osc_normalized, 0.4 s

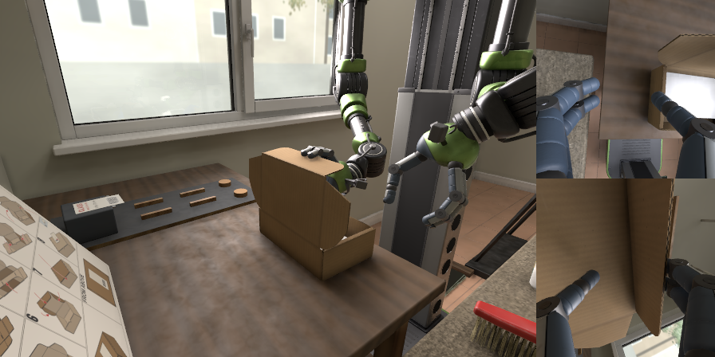R 501 21 202, 94 -2 35, -35 1 94, 63, tips 0 -41 146, 12 39 147, -12 39 147. L 469 257 194, 50 -13 -86, -2 -99 14, 61, tips 0 40 146, 12 -39 147, -12 -39 147. Base. Camera 926 488 410, -54 -77 -34, -82 57 -2

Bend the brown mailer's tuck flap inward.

[-0.055, 0.004, 0.176, 0.015, 0.374, 0.004, 0.10, 0.000, 0.000, 0.000, 0.000, -0.007, -0.002, 0.000, 0.000, 0.000, -0.002, -0.002, 0.001, 0.000, 0.000, 0.000, 0.02, 0.000, 0.000, 0.000, 0.000, 0.000, 0.000, 0.000, 0.000, 0.000, 0.000, 0.000, 0.000]
